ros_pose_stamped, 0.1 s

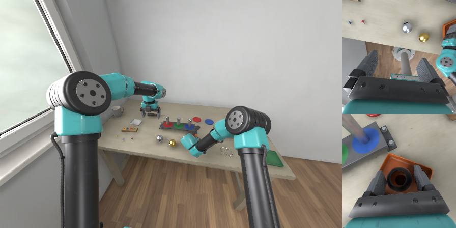R 712 -70 33, 74 -27 -62, -34 -94 0, 67. L 649 240 272, 0 0 -100, 0 -100 0, 94. Camera 57 14 719, 81 13 -57, 15 -99 0
right_pose: {position: {x: 0.7122, y: -0.0698, z: 0.0330}, orientation: {x: 0.887, y: -0.154, z: 0.428, w: 0.075}}
right_gripper: {position: 0.0673}
left_pose: {position: {x: 0.6495, y: 0.2398, z: 0.2718}, orientation: {x: 1.000, y: 0.000, z: 0.000, w: 0.000}}
left_gripper: {position: 0.0940}

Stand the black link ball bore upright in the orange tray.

right_pose: {position: {x: 0.7122, y: -0.0698, z: 0.0370}, orientation: {x: 0.887, y: -0.154, z: 0.429, w: 0.075}}
